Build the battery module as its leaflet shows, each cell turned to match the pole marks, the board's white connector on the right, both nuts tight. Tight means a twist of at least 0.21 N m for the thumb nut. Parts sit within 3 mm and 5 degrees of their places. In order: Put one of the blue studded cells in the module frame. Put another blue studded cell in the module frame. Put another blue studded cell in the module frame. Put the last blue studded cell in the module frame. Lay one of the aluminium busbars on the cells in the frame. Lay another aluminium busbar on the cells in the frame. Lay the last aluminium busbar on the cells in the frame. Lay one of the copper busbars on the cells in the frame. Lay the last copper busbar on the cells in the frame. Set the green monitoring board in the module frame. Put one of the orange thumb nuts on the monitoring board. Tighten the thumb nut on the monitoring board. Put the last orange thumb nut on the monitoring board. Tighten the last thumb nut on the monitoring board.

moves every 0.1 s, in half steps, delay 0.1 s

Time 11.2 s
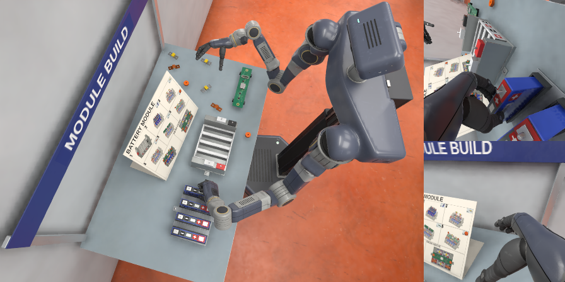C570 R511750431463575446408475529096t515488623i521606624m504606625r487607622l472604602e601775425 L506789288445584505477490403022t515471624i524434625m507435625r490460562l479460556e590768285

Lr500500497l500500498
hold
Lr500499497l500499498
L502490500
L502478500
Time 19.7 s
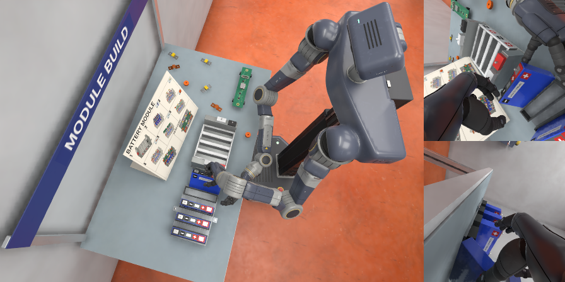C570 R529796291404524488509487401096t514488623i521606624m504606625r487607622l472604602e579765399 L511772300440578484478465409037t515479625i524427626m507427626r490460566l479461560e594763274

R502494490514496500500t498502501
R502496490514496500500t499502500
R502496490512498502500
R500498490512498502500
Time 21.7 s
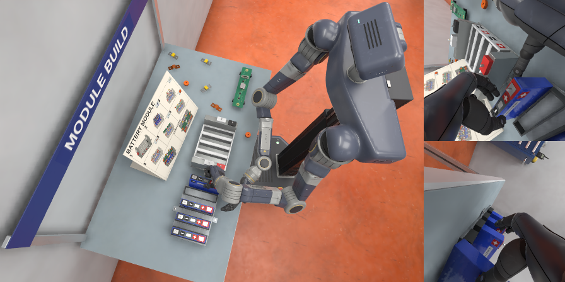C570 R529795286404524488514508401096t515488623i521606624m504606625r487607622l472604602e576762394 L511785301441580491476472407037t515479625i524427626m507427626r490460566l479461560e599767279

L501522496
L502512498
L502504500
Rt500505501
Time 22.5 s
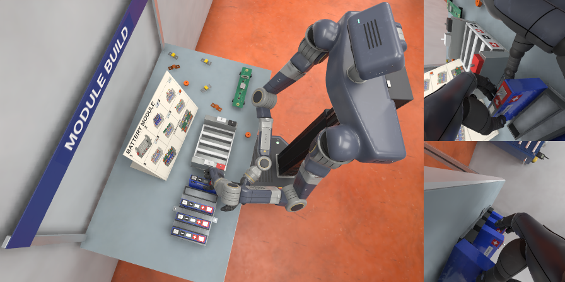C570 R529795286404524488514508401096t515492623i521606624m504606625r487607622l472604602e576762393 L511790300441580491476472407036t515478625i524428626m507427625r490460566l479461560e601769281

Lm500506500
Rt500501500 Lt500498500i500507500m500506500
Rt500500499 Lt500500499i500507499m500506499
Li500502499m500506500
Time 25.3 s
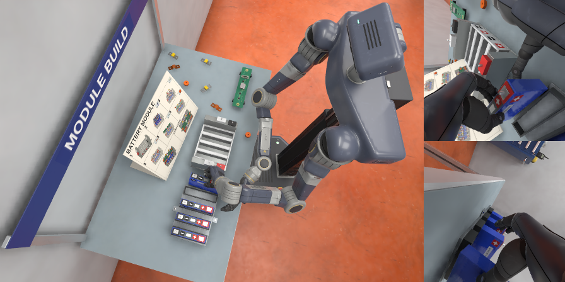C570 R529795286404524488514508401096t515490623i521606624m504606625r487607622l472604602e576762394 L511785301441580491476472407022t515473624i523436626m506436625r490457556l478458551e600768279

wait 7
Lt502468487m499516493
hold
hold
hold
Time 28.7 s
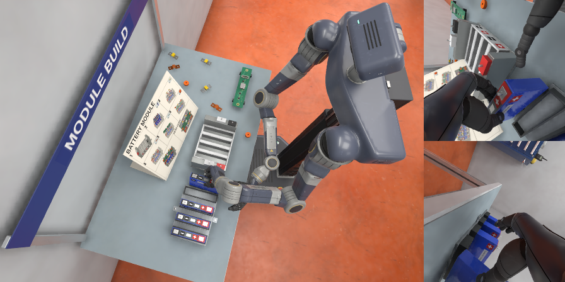C570 R540792288404525491512508401096t515489623i521606624m504606625r487607622l472604602e581766396 L511785301441580491476472407022t515472624i523436626m507436625r490457556l478458551e600768280

R540468567499518496500 L504482503
R538466575499520496500e526520539 L503468505
R536466579501522496500 L504446511500498498500
R531464582501526494500 L507426517
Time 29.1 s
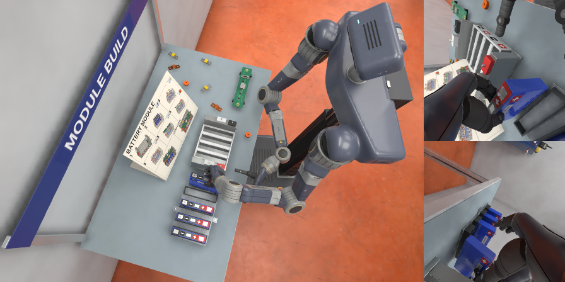C570 R548786303404529503499507400096t515487623i521606624m504606625r487607622l472604602e587771405 L511781302441581491476472407022t515472624i523436626m507436625r490457556l478458551e597766277

R520464590497536491500 L508410528503498496500e455466464
R508462601495544491500 L508404538505498495500e445460465
R499462607496550489500 L510408550505498493500e439460474
R492462612496556487500 L512418563508496489500e437464486
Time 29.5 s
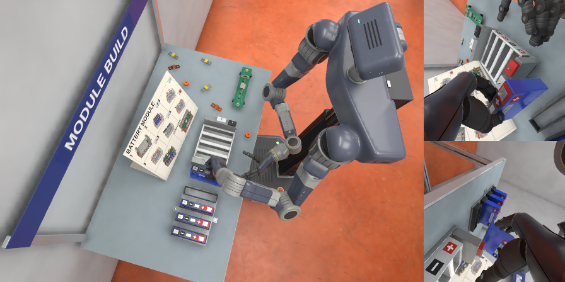C570 R552779321409535523477506403096t515487623i521606624m504606625r487607622l472604602e593773409 L512765307444583492477475406021t515472624i523436626m507436625r490457556l478458551e589760272

R489462614494558487500 L514440575510494487500e445474501
R489460616492556489500 L515468580510494487500e459488514
R489460616489556490500 L514508573510496489500e486510524
R489462616489558492500 L514542561510496491500e511530530
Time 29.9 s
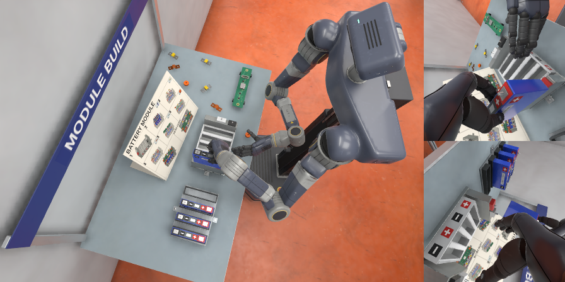C570 R550771350433547558437506422096t515487623i521606624m504606625r487607622l472604602e596774411 L515754324453588497479485403021t514473624i523436626m507436625r490457556l478458551e577756273

R485468615489554494500 L512562540507498493500e532538530
R477474616489550494500 L507568521e538536527
R469484616488546496500 L504552511e534526518
R465494616490540496500 L503530505500500500500t503468487m498517491e521514509
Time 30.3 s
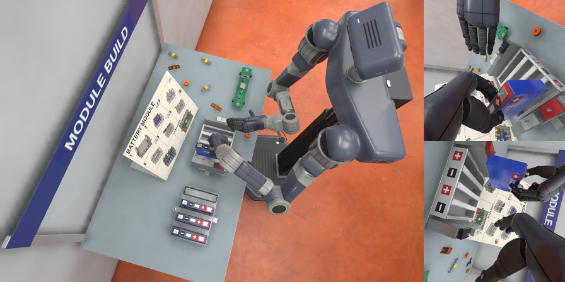C570 R547765373459555572415504448096t515487623i521606624m504606625r487607622l472604602e598775414 L517767332457590500479490403021t514473624i523437626m507436625r490457556l478458551e583762278

R458502617492536499500 L504510501e508506503
R455506616492534501500 Le500502500
R455506616492532501500
R455508616492532501500
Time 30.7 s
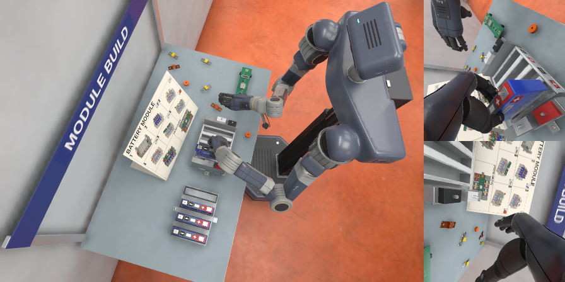C570 R538766401484563576403503477096t515487623i521606624m504606625r487607622l472604602e608776420 L517772332457590500479490403021t514473624i523437626m507436625r490457556l478458551e586764280

R453508616492532501500 L504494503
R453508616491532503500
R453508616491532503500
R453508616493532503500
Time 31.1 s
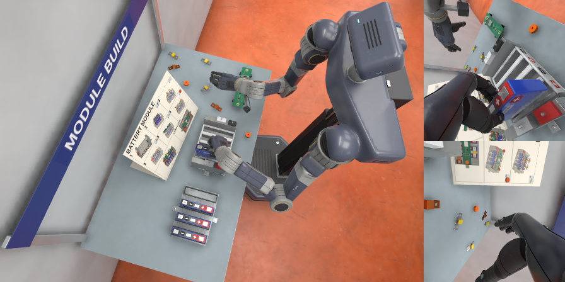C570 R528768427503568574400503502096t515487623i521606624m504606625r487607622l472604602e606776420 L517772332457590500479490403021t514473624i523437626m507436625r490457556l478458551e586764280

R452506618493530505500
R454508618491530505500
R454508618491532505500
R455508616493532507500
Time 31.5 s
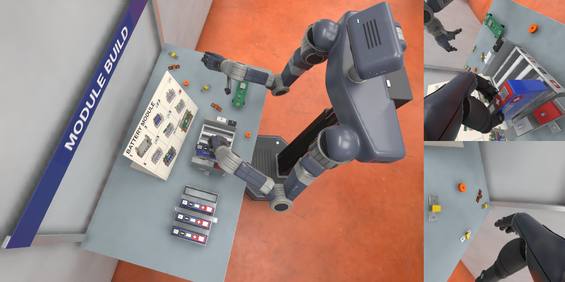C570 R519770449517572568403502523096t515487623i521606624m504606625r487607622l472604602e599775421 L517772332457590500479490403021t514473624i523437626m507436625r490457556l478458551e586764280

R458506609493528507500
R462506597495524505500
R472504572497520506500
R482500546497512506500
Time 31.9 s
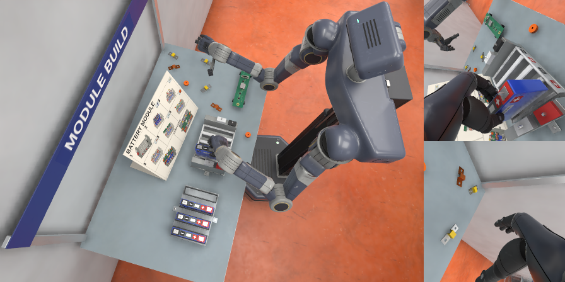C570 R511772472530576558410501544096t515487623i521606624m504606625r487607622l472604602e586771426 L517772332457590500479490403021t514473624i523437626m507436625r490457556l478458551e586764280

R492498521
R499498506
R502498500502500500500
hold
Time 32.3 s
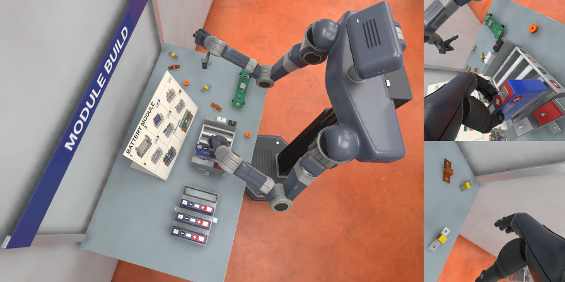C570 R508773478531577556413500549096t515487623i521606624m504606625r487607622l472604602e583769428 L517772332457590500479490403021t514473624i523437626m507436625r490457556l478458551e586764280

hold
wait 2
R504498501 L504494499
hold
R504498501 L504494499
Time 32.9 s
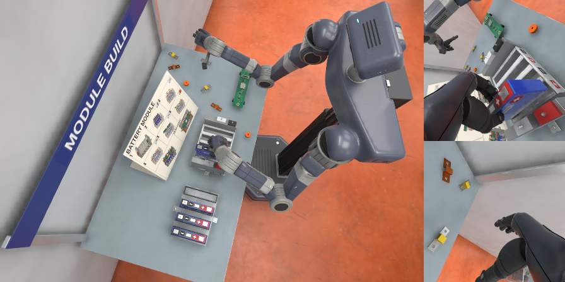C570 R508773478531577556413500549096t515487623i521606624m504606625r487607622l472604602e583769428 L517772332457590500479490403021t514473624i523437626m507436625r490457556l478458551e586764280

hold
hold
L504498501
L504502501500498500500
L502508502
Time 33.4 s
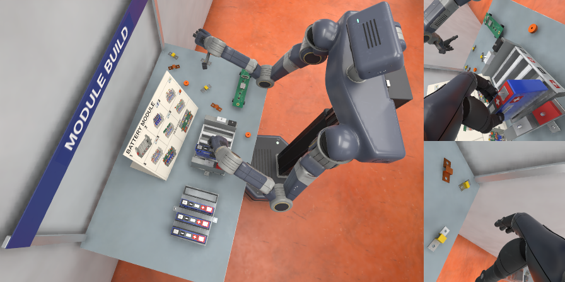C570 R508773478531577556413500549096t515487623i521606624m504606625r487607622l472604602e583769428 L517772332457590500479490403021t514473624i523437626m507436625r490457556l478458551e586764280

L498512502
L498512502
L498510502
L498510502
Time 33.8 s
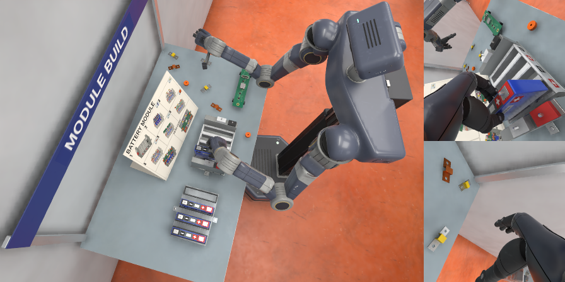C570 R508773478531577556413500549096t515487623i521606624m504606625r487607622l472604602e583769428 L516776332458591500480490402021t514473624i523437626m507437625r490457556l478458551e588766282

L498510502
L502514500501500504500
L508518499503500509500
L514520498502500511500
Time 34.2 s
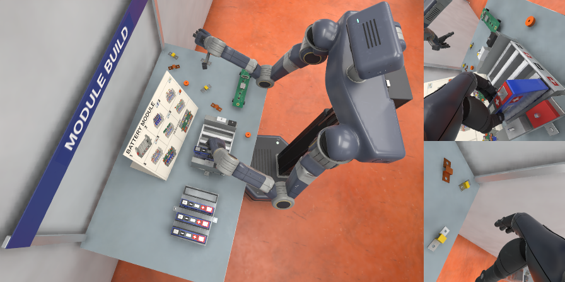C570 R508773478531577556413500549096t515487623i521606624m504606625r487607622l472604602e583769428 L515781333455589501480491402021t514473624i523437626m507436625r490457556l478458551e592768284

L517520497502500511500
L515518496504502511500
L512516498503502509500
L508512499
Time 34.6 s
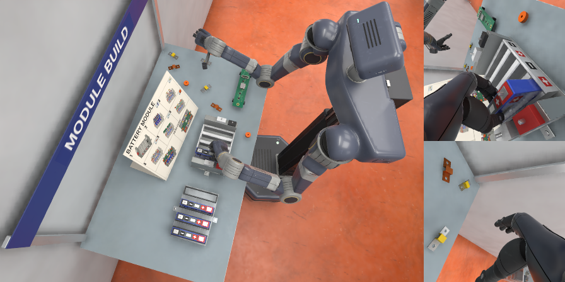C570 R508773478531577556413500549096t515487623i521606624m504606625r487607622l472604602e583769428 L517786332449586503480492402021t515473624i523437626m507437625r490457556l478458551e599771289

L504504501
L504498501t504468488i498518494
L504496501
hold
hold
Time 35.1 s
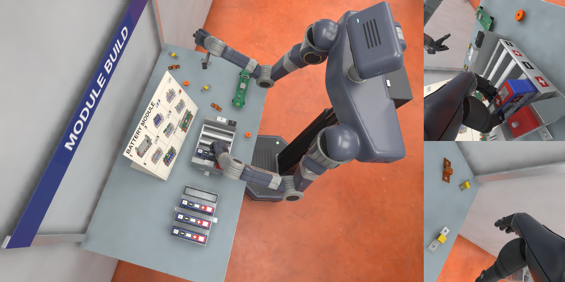C570 R508773478531577556413500549096t515487623i521606624m504606625r487607622l472604602e583769428 L517787332448586503480491402022t515473624i524437626m507437625r490457556l478458551e602773291

L504500501t501483495i499509497m499509496
L504500503t499500500i499500500m500501500
L506500503t500501500i500498500m500498500
L504500503t500502500i500497500m500497500
Lt501502500i500496500m500496500
Lt501502499i500496500
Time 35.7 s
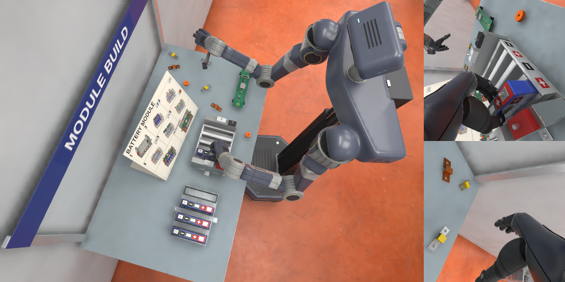C570 R508773478531577556413500549096t515487623i521606624m504606625r487607622l472604602e583769428 L518787333448585503480491402027t514476625i524435626m507435625r490457556l478458551e602773291

Lt501502499
hold
L503494496t500505500i500495500m500496500r500501502l500501501
L503486496r500502506l501502505
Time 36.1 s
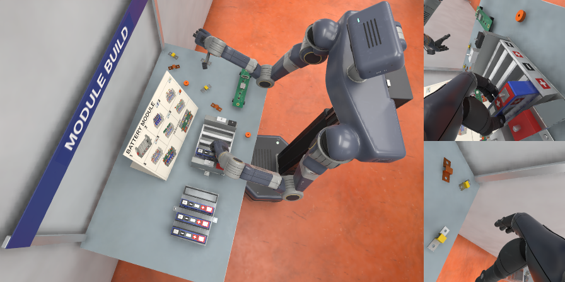C570 R508773478531577556413500549096t515487623i521606624m504606625r487607622l472604602e583769428 L518788333448586503480491402032t515478624i524431626m507432625r490457556l478458551e602773291

L501472496m500496500r500501504l500501504
L501452494500498500500t500504500i500500499r500503504l500501503e473486469
L500440490500490498500t500501500r500502504l500500502e469482467
L497438483501478496500t500498500e470484473
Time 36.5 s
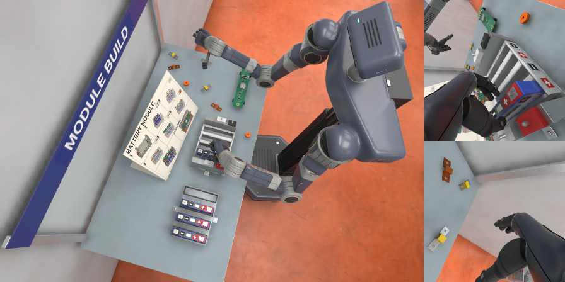C570 R508773478531577556413500549096t515487623i521606624m504606625r487607622l472604602e583769428 L518780332449586502482491402040t515482624i524427625m507427625r490460562l478460555e597770286

L492448472501462494500l501500502e477488482
L488462460502446490500t500498500r500500502
L486476451504436490500l500500502
L482486446504432490500r500499501l500500502
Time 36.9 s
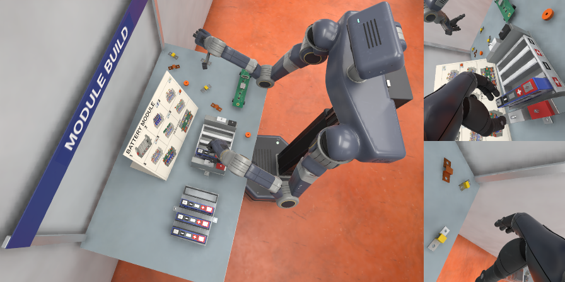C570 R508773478531577556413500549096t515487623i521606624m504606625r487607622l472604602e583769428 L516771326454588489508492401038t515480624i524427625m507427625r490461565l479461557e594769284

L483492444506430489500r500499501
L483496444508430491500
L481502444507428493500
L481506442509428493500
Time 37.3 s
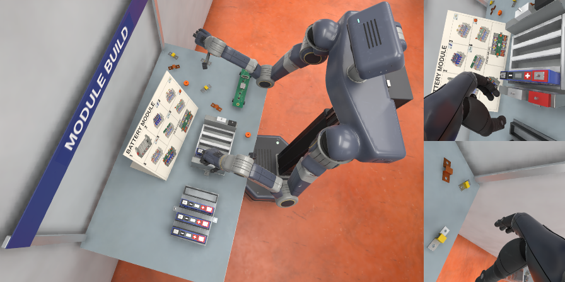C570 R508773478531577556413500549096t515487623i521606624m504606625r487607622l472604602e583769428 L512769311474593472562494422038t515480624i524427625m507427625r490460566l478461559e593769286

L483506442511430494500
L483506441511430496500
L483506441511430498500e487494496
L483508441512430500500e485492495
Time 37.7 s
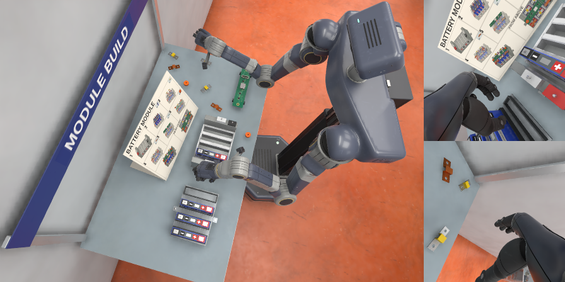C570 R508773478531577556413500549096t515487623i521606624m504606625r487607622l472604602e583769428 L508770300492595471591495459038t515480624i524427625m507427625r490460566l478461559e592769287

L483506441512430502500
L483506441512430502500
L486506439512428504500
L486508439509428506500
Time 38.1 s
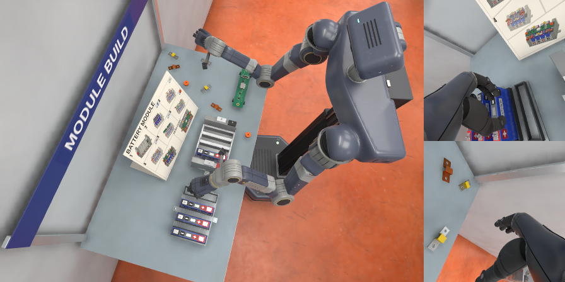C570 R508773478531577556413500549096t515487623i521606624m504606625r487607622l472604602e583769428 L505772287506598481599497512038t515480624i524427625m507427625r490460566l478461559e588768286

L485508441509430508500
L486506439509430508500
L488506439507430509500e471484491
L487506441504430511500
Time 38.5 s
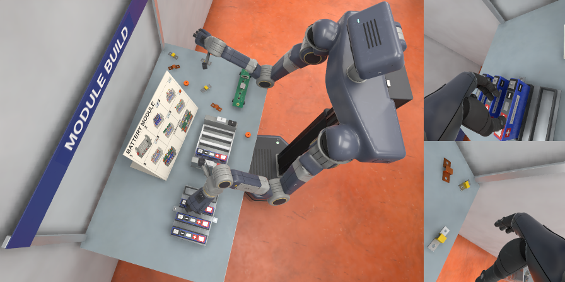C570 R508773478531577556413500549096t515487623i521606624m504606625r487607622l472604602e583769428 L501775272508599494575498567038t515480624i524427625m507427625r490460566l478461559e581765286

L489506443504434511500
L490508450504440511500
L492508462501452508500
L496506477499470506500
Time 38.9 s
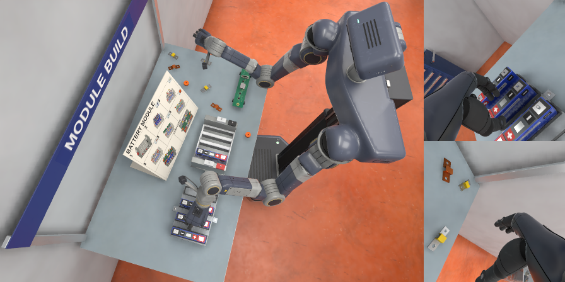C570 R508773478531577556413500549096t515487623i521606624m504606625r487607622l472604602e583769428 L498776261503600500539499592038t515480624i524427625m507427625r490460566l478461559e577762285

L500502488499484504500
L503500496
hold
hold
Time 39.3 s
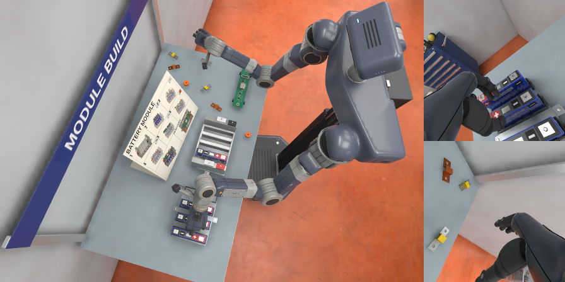C570 R508773478531577556413500549096t515487623i521606624m504606625r487607622l472604602e583769428 L497777258500600500525500597038t515480624i524427625m507427625r490460566l478461559e575761286

L500512502
L499526504500502500500
L499536504
L502540502
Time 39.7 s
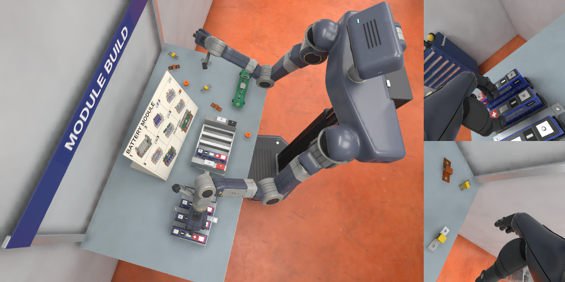C570 R508773478531577556413500549096t515487623i521606624m504606625r487607622l472604602e583769428 L497780258500600500525500597038t515480624i524427625m507427625r490460566l478461559e576762286

L502530500
L502516500
L502506500
hold
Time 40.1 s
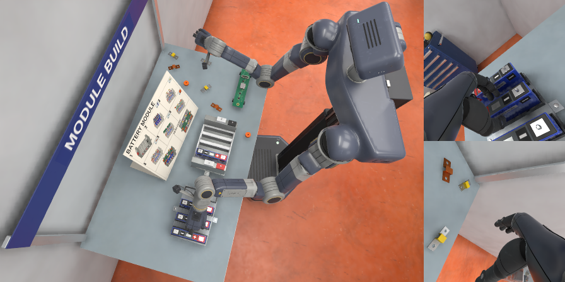C570 R508773478531577556413500549096t515487623i521606624m504606625r487607622l472604602e583769428 L497787258500600500526500597038t515480624i524427625m507427625r490460566l478461559e578764288

hold
hold
Lt500495500i500504500m500505500
hold
Li499504500m500505500
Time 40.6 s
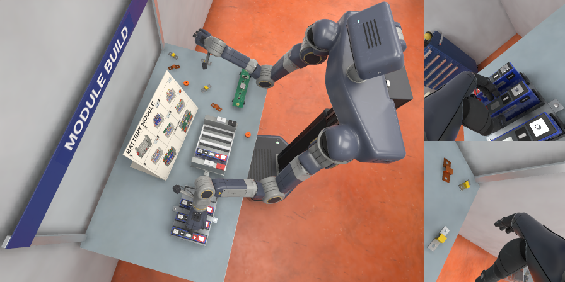C570 R508773478531577556413500549096t515487623i521606624m504606625r487607622l472604602e583769428 L497787258500600500526500597031t515476624i524430625m507431625r490460566l478461559e578764288

Lt500496500i499504500m500505500
Li500504500m500505500
Lt500496500i500504500m499500500
Lt500499500i500499500m499501499
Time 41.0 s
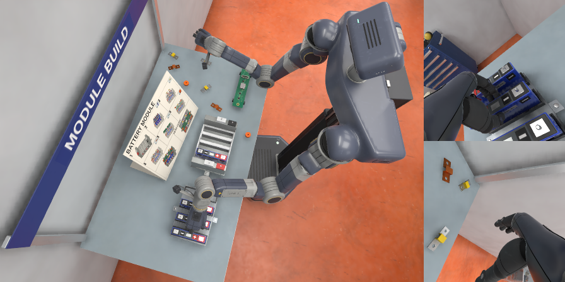C570 R508773478531577556413500549096t515487623i521606624m504606625r487607622l472604602e583769428 L497787258500600500526500597025t515473625i524433625m506433625r490460566l478461559e578764288

Lt501487496i499505498m499507497r500500498l501500499
Lt502476492i498512497m500514495r500500497l501500497
Lt503469487i498516495m500517493r500500497
Lr500500497l501500497
Lt503469488i498516495m499517493r500500497
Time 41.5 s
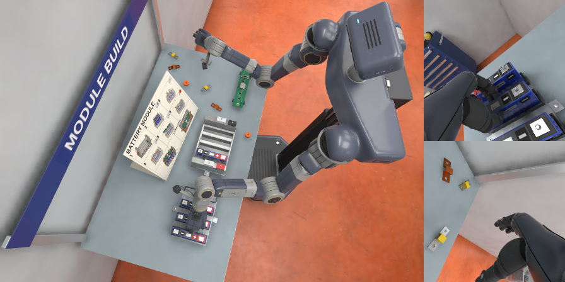C570 R508773478531577556413500549096t515487623i521606624m504606625r487607622l472604602e583769428 L497787258500600500526500597021t516471624i523435625m507435625r490460563l479460557e578764288

Lr500500497l500500498
Lr500500497l500500498
hold
L502494500t503469487r500499497l500499498
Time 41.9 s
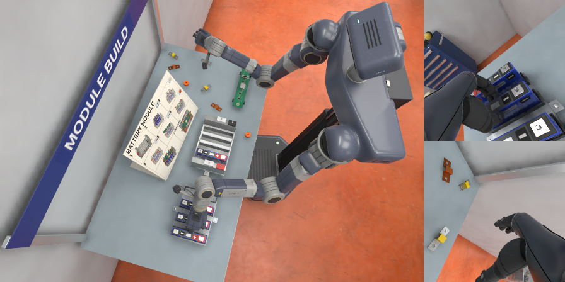C570 R508773478531577556413500549096t515487623i521606624m504606625r487607622l472604602e583769428 L497787258500600500526500597021t516471624i523435625m507435625r490460559l479460554e578764288

L502486500
L502468502500502500500
R504498501 L502444502r499499499l500499499e482482485
L503420505500506502500e477476480
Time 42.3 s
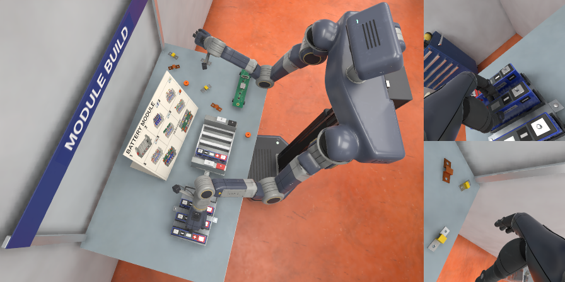C570 R508773478531577556413500549096t515487623i521606624m504606625r487607622l472604602e583769428 L496784259500600500526500596021t516471624i523435625m507435625r490459557l479459552e577764288

L506396513500512500500e473474479
L509388522500522500500r500499499e471472481
L509394532500532500500e475474482
L512414538498540498500e485480483
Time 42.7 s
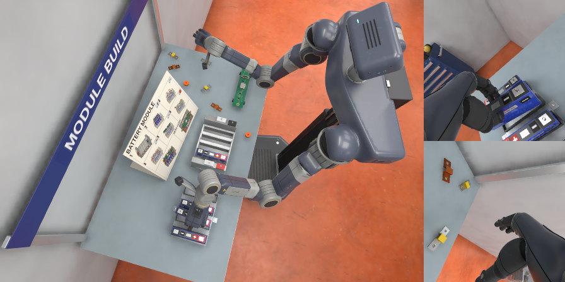C570 R508773478531577556413500549096t515487623i521606624m504606625r487607622l472604602e583769428 L498761263500600500542500591021t516471624i523435625m507435625r490458556l478459551e571757283

L515434545498548498500e494490487
L516458551500554498500e505500493
L517476558500558498500e513508494
L519484560498562500500
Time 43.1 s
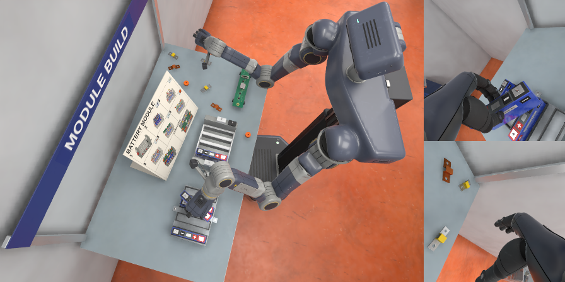C570 R508772478531577556413500549096t515487623i521606624m504606625r487607622l472604602e583769428 L500752272501600499570500571021t516471624i523435625m507435625r490458556l478459551e571756281

L519488558498562500500
L517488559500562500500
L519488560500562498500
L519486558498562500500
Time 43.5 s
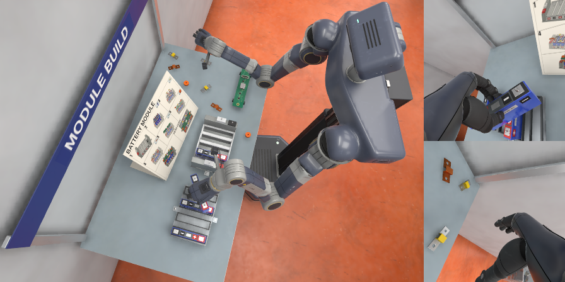C570 R508773478531577556413500549096t515487623i521606624m504606625r487607622l472604602e583769428 L504751285501600497595500531021t516471624i523435625m507435625r490458556l478459551e575759281

L519486558498560500500
L519486560500560500500
L519486560500562500500
L519488558498562500500e495494493
